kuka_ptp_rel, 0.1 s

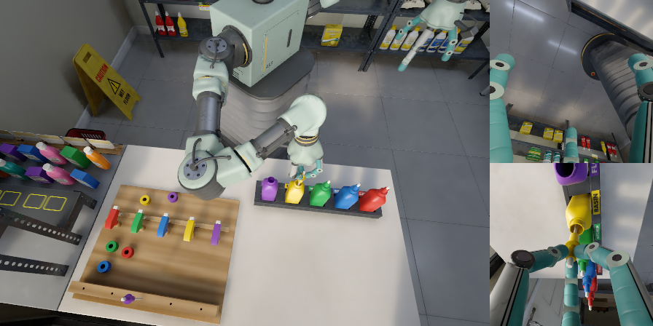R joints 83 52 -71 131 -144 129 123, 424 -241 224, 22 -5 -97, 7 100 -3, 10, tips 0 -13 145, 11 6 145, -11 7 145. L joints 126 39 -98 98 -104 126 -74, 451 200 416, 0 0 -100, 0 -100 0, 142, tips 0 82 147, 71 -41 147, -71 -41 147. Torso joints 456. Base. Camera 526 -591 879, -34 34 -88, 72 69 -1

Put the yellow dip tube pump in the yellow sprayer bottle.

R: PTP_REL {A1 -1.31, A2 0.07, A3 -0.36, A4 0.07, A5 -0.92, A6 -0.95, A7 0.47}
R: GRIP(0.0)
